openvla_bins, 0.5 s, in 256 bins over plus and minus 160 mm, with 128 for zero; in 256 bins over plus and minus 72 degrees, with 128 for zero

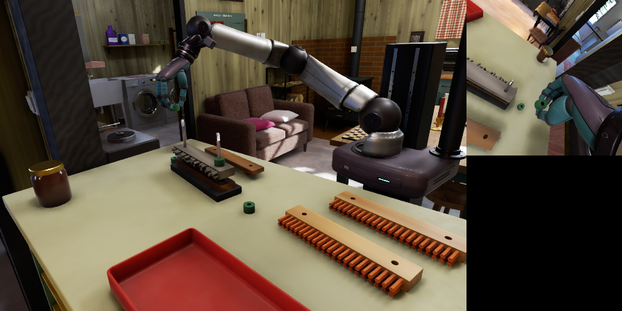R -176 -151 880, 4 93 35, -81 24 -54, 18, tips 15 27 124, 21 62 126, 4 59 125, -12 55 122, -28 57 109. Base. Camera 1294, -4 -93 -35

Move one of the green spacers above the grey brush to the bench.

125 206 176 128 128 128 9 128 128 128 128 128 128 128 128 128 128 128 128 128 128 128 128 128 128
